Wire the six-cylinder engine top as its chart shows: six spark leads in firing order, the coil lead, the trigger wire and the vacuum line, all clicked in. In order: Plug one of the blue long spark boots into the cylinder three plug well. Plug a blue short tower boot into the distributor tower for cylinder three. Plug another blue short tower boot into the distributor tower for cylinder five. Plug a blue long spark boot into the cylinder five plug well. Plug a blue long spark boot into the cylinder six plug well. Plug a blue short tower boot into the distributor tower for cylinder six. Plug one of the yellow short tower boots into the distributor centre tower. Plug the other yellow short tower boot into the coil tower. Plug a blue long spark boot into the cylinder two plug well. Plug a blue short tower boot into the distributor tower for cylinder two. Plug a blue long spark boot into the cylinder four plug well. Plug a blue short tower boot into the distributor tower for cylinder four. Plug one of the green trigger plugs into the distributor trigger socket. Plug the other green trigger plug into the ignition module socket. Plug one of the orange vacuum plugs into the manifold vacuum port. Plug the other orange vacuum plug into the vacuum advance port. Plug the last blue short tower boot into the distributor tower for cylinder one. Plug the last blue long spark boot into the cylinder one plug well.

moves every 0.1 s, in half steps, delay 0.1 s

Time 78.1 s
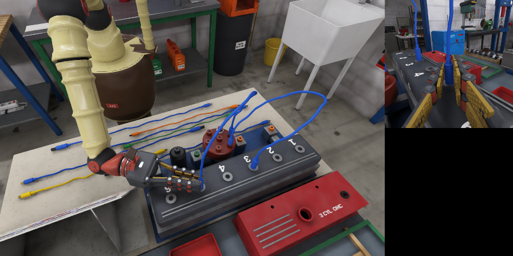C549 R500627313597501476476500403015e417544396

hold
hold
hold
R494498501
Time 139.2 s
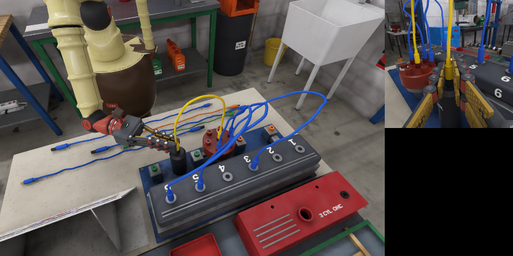C549 R483626344594505467467500405013e407534423

hold
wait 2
R497494504499500498517
hold
hold
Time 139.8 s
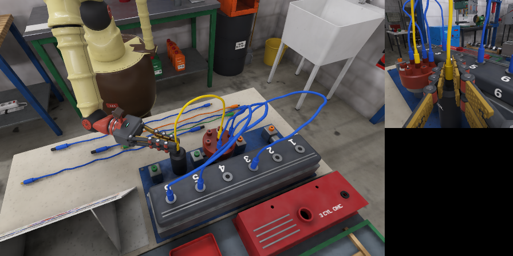C549 R483626344594505467467500406013e407533423

hold
hold
hold
hold
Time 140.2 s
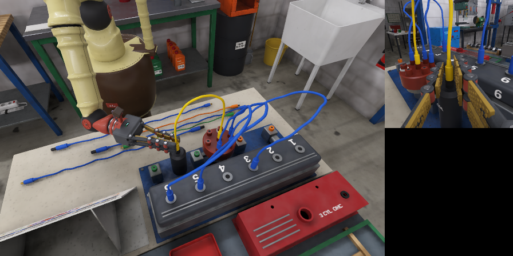C549 R483625344594505467467500406023e407533423

hold
R489496506
R465488512501498502500
R449470519502492508500
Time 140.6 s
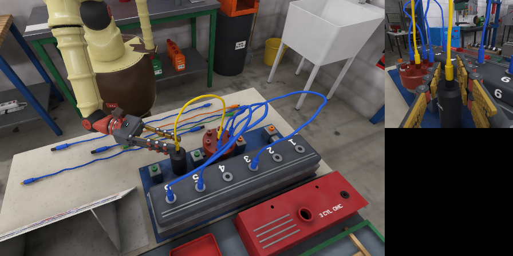C549 R483625344594505467467500406030e407533423

R443440522504480520500
R453428527506466533500
R469440535505456543500
R486464542502448546500
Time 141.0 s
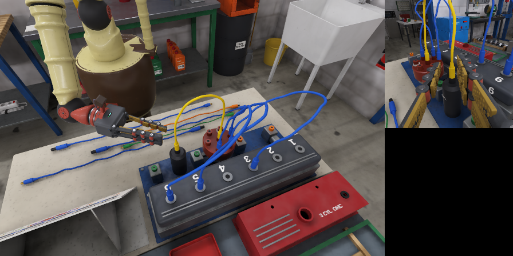C549 R472616348596518480480500402030e400521428

R494478544496444548500
R499486548493442547500
R501490552488444545500
R502492554484444543500
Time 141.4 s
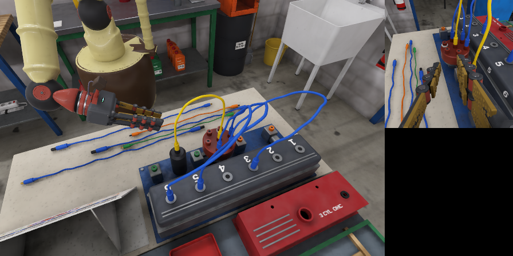C549 R471611357586549515518498402030e402511429

R503490555479444541500
R504490554475442538500
R506490553473442535500
R507494551471442530500
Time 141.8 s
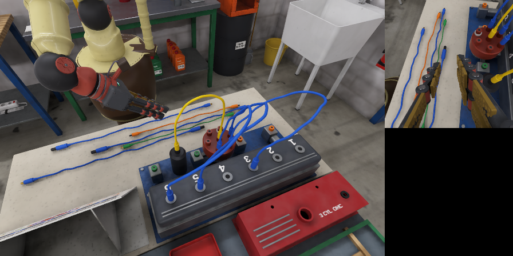C549 R472610368557574535556496417030e409505432

R509496550468440524500
R510498547468438520500
R510498544467438515500
R512500539470438512500
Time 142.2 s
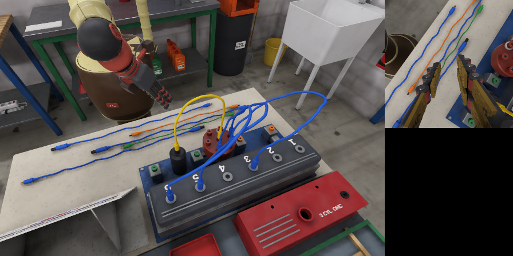C549 R473610377529589536583494445030e416500440

R512502535473436505500
R514506531476434502500
R516508525476434497500
R519508522479434495500
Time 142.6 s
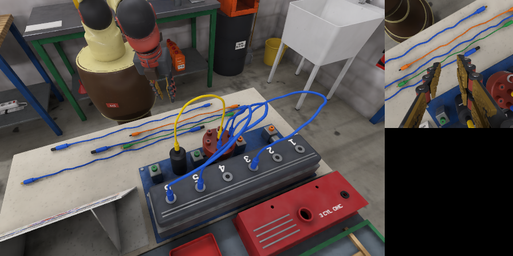C549 R477611385507597523600493496030e419498449

R518508517485432492500
R521512514489432492500
R522514506492432493500
R522514504493432492500
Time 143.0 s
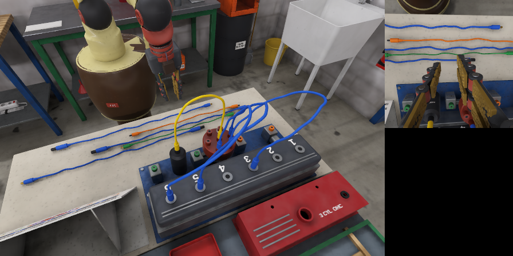C549 R481614388503599513589491546030e420497453

R525514500496432493500
R525514500499430494500
R526516497500430496500
R527516495500430496500
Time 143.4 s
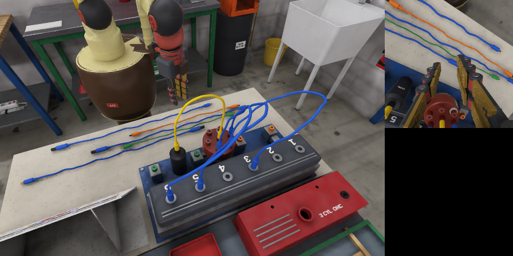C549 R487618388501599512554489583030e425500451

R526516497500430496500
R528518496502430495500
R525524496502432495500
R525540496502436495500
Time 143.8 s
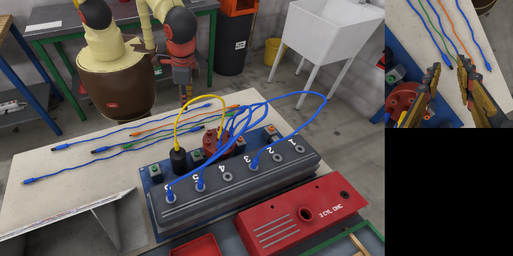C549 R493622387498599513506487599030e431503446

R521566498501446497500
R513580500501462497500
R504576500501482497500
R498554501499496498500
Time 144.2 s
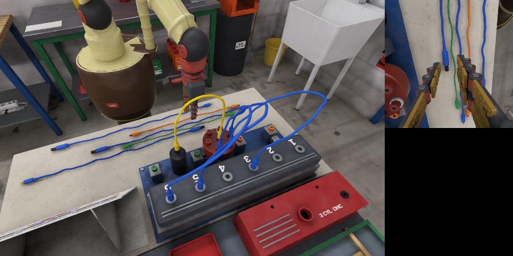C549 R498633386495599514469486594030e438511440

R495524503
hold
Re496530505
hold
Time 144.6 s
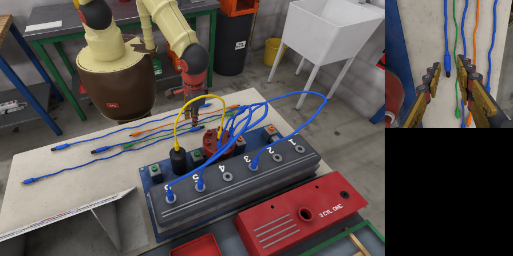C549 R498643386495599513465486592030e440514439

hold
R498498501
hold
hold
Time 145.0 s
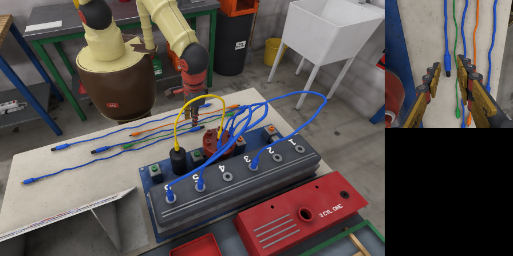C549 R498643386495599513465486593030e440514439

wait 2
R498506501500500500492
R496518502
R497528504
R498534505
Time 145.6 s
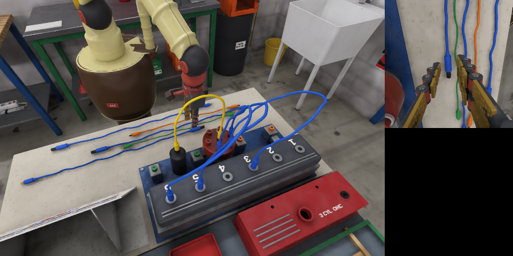C549 R498645386495599514465485593030e441516438

R498538505
R497540506
R496532505
R496528505
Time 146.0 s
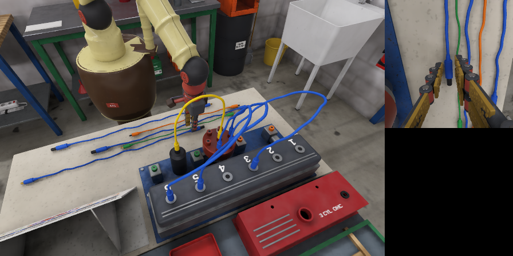C549 R498654386495599514465485593022e443520436

R496520505
R498514505
R497504504
R497500504
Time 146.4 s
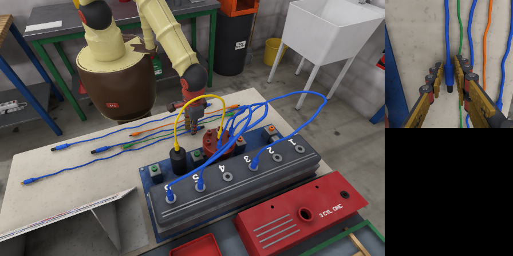C549 R497659387495599514465486593022e444522435

hold
hold
R496500502500500500478
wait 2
R497498504
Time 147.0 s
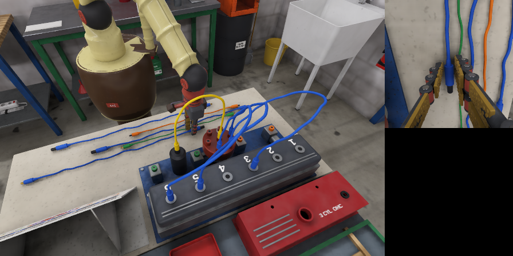C549 R497659387495599513465486593022e444522435

hold
hold
hold
hold
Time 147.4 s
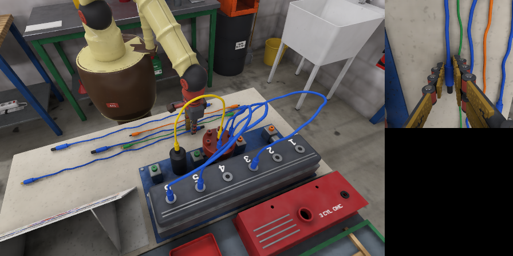C549 R497659387495599513465486593016e444522435

hold
hold
R498484501
R500460500499498503500
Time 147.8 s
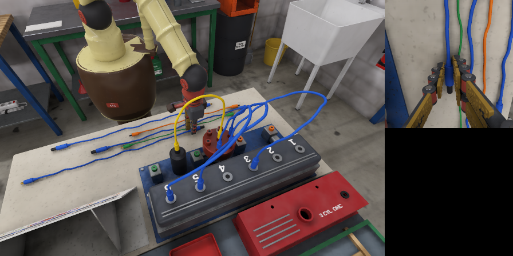C549 R497659387495599513465486593015e444522435

R506434499494490510500
R513418502487478523500
R523416508481472533500
R532420517478468535500
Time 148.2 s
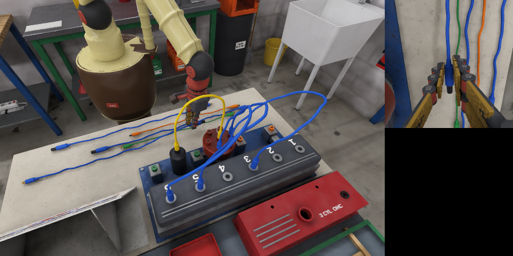C549 R498648387487599508459487590015e445517439

R537426526473468535500
R538428532472468533500
R539428534472468533500
R539432531470468532500
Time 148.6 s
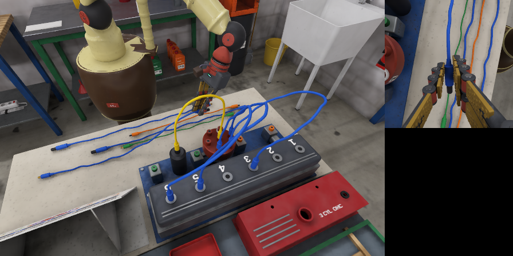C549 R506633391464592485442490581015e453514448

R545438521466468530500
R551442506465468528500
R559448486464468526500
R567456468463468524500
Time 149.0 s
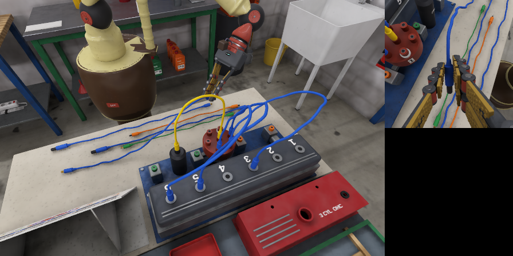C549 R515621395453579460428492569015e462515458

R573462449461468521500
R578468430460470519500
R579474419461470516500
R577482411464472513500
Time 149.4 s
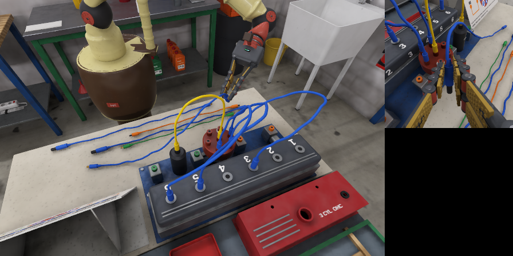C549 R532612384454554429414495551015e474524460

R573486408465474510500
R572488406466474509500
R573490408466474509500
R570492410465474507500
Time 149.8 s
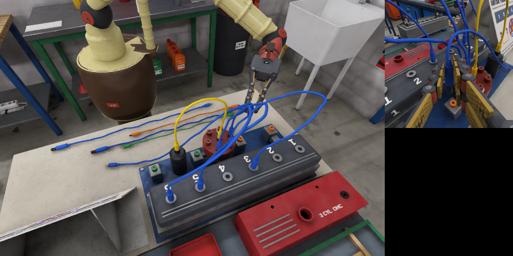C549 R546610367463534414408497539015e483538455

R558504414466476505500
R543520420470478503500
R526532434474480503500
R507540455481484503500
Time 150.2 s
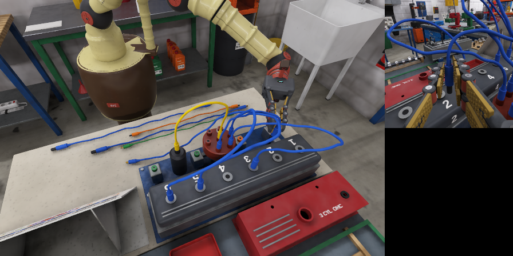C549 R560610347476511404403499524015e489555447

R497532477489490501500
R493514492
hold
R497498504
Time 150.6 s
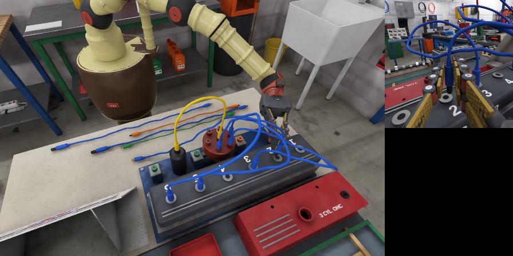C549 R562618338484500401401500516015e489563443

hold
hold
hold
hold
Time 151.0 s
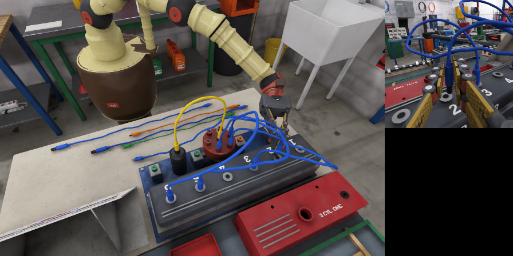C549 R562618339484500401401500516015e489563443

hold
R503496501
R511498499
R511502499
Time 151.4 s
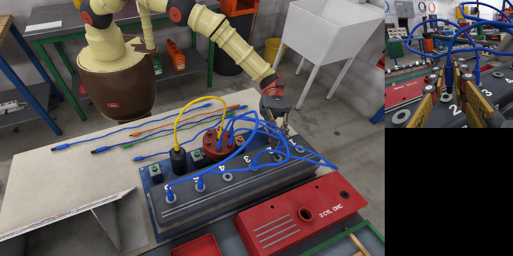C549 R562618338484500401401500516015e489564443

R504506500
R498506501
R496504502
R497504504
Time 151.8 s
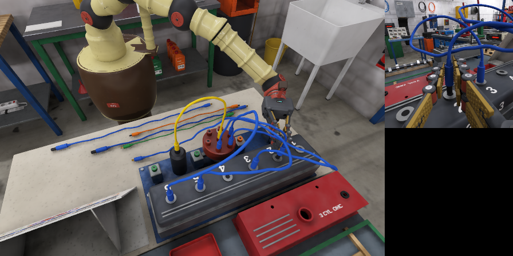C549 R564620338484500401401500516015e490567443

R497504504
hold
hold
hold
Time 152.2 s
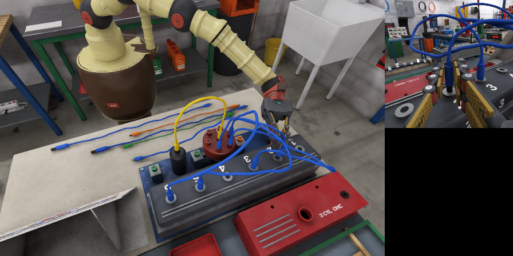C549 R564622338484500401401500516015e491568443

hold
hold
hold
R496492502
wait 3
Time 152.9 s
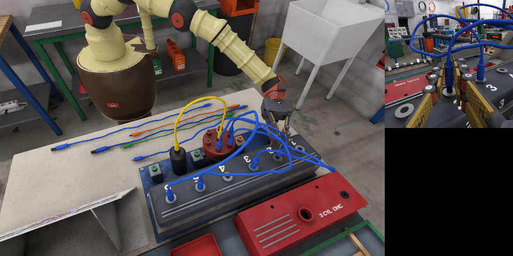C549 R564621338484500401401500516015e490568443

R496502502
R496510502
R496516502
R496518502
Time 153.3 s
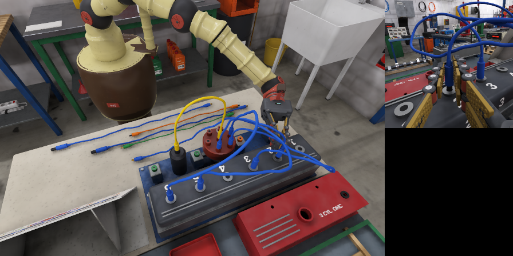C549 R564623338484500401401500516015e491569443

R496522502
R496518502
R496516502
hold
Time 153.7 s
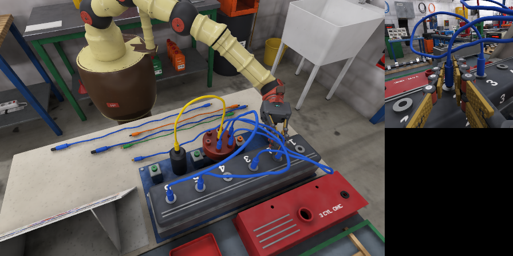C549 R564625338484499401401500516015e491572442

R496504500
R496496500
R496492502
hold
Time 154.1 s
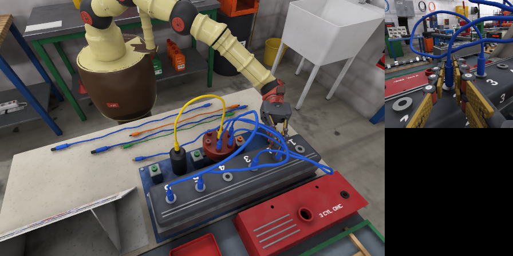C549 R564625338484500401401500516015e491571442

hold
hold
R496498502
R496506502
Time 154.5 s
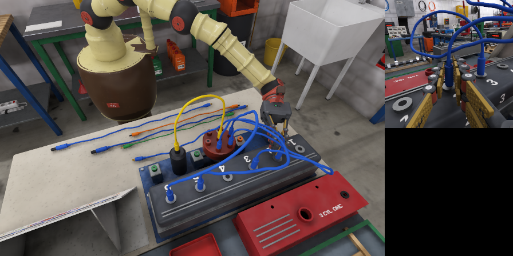C549 R564625338484500401401500516015e491570442

R496512502
R496516502
R496518502
R496514502
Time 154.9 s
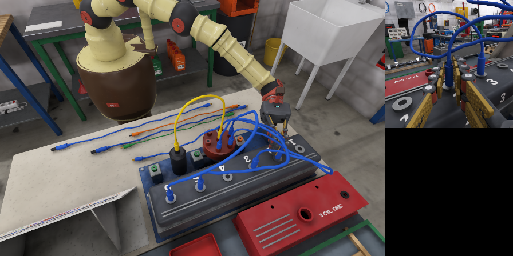C549 R564626338484499401401500516015e491572442

R496500500
R496488500
R496486502
hold
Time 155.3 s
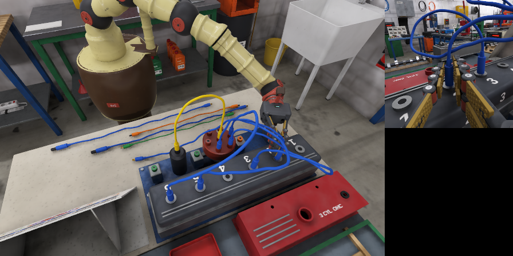C549 R564626338484500401401500516015e491571442

hold
hold
R496492505500500500500
hold
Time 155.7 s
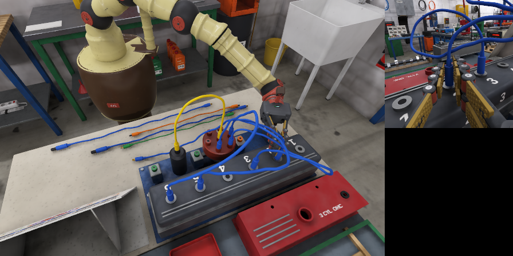C549 R564626338484501401401500516015e491570442

hold
hold
R496494505500500500515
hold
hold
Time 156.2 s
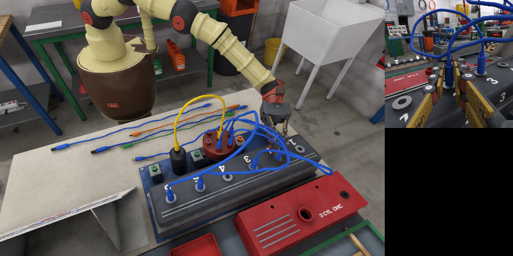C549 R564626338485501401401500515015e491569443

hold
hold
R495500503
hold
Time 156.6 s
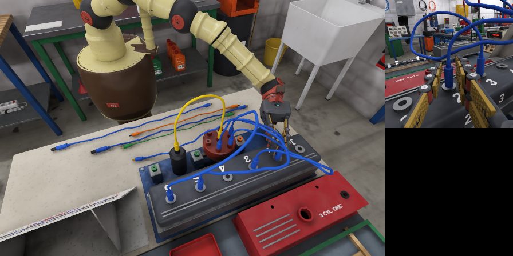C549 R564625338484501401401500516029e491569443

hold
R499496507
R502486529499502498500
R504472550504506498500
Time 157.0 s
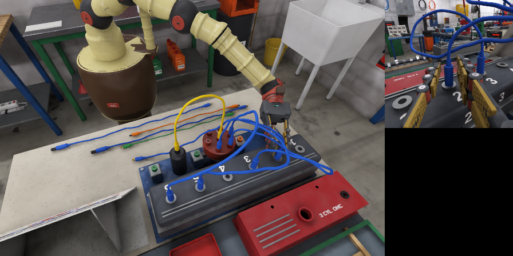C549 R564625339484501401401500516030e491570443

R502446563516516496500
R492426566530528493500
R466424568539540488500
R440440574543548483500
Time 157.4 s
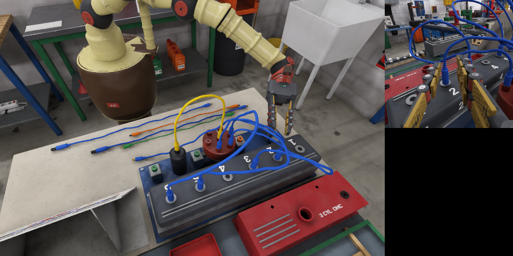C549 R564614352471515406404501530030e493560448

R423454576543554479500
R415462578540554478500
R409466576539556475500
R406466578534556470500
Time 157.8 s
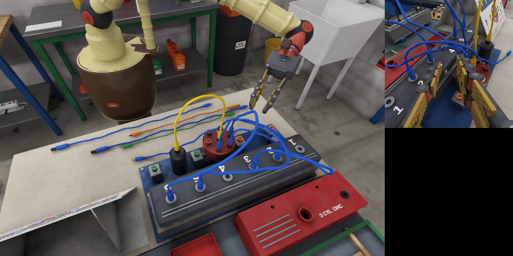C549 R549606367445546430421501562030e491545450

R405466576532556467500
R405466576529556466500
R406466574526558463500
R407470571521560464500
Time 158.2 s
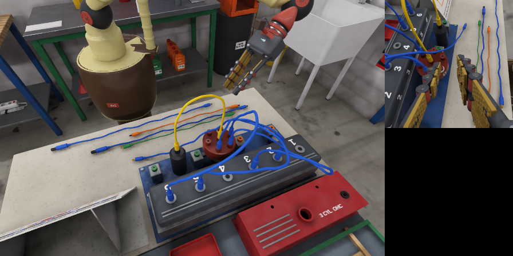C549 R530600383440572465451501587030e479526448

R409476563517560464500
R413480554512560464500
R415484544507562467500
R418486538503564469500
